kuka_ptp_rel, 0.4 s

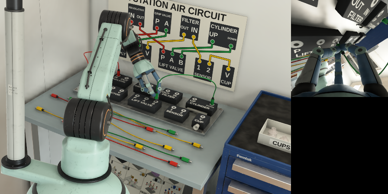R joints -8 48 70 -35 86 128, 513 -60 78, -34 -61 -72, -15 -72 68, 2, tips 0 -6 142, 11 2 144, -10 0 144. Torso joints 261. Base. Camera -994 -445 934, 84 24 -49, 30 -95 6

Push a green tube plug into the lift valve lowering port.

PTP_REL {A1 0.06, A2 0.65, A3 0.08, A4 -0.05, A5 -0.63, A6 0.37}
GRIP(14.4)
